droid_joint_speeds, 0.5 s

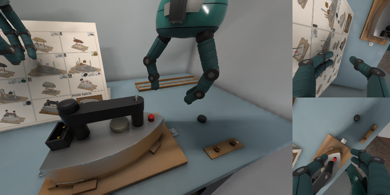R joints 131 51 -117 121 -69 53 32, 361 -92 138, -1 1 -100, -66 -75 0, 56, tips 0 -42 146, 12 30 147, -12 32 147. L joints 106 71 -88 101 -75 83 -109, 476 242 191, 0 0 -100, -93 -36 -1, 40, tips 0 30 146, 12 -27 146, -12 -28 147. Torso joints 472. Base. Head -8 32. Camera 197 -13 226, 84 -12 -53, -14 -99 0

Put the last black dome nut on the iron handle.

[-0.17, 0.43, -0.13, 0.07, -0.23, 0.06, -1.18, 0.80, 0.000, 0.039, -0.008, 0.000, -0.025, -0.008, 0.000, -0.027, -0.008, 0.00, 0.00, 0.00, 0.00, 0.00, 0.00, 0.00, 0.68, 0.000, 0.000, 0.000, 0.000, 0.000, 0.000, 0.000, 0.000, 0.000, 0.000, 0.000, 0.000, 0.000, 0.00, 0.00]
